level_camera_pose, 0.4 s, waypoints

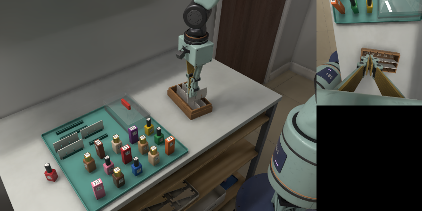R 129 711 936, 0 100 0, -47 0 88, 1. Base. Camera 827, -1 64 77, 100 2 0
R532678484500600500453500588001 B500500500

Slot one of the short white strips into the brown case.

R532681484500600500453500588000
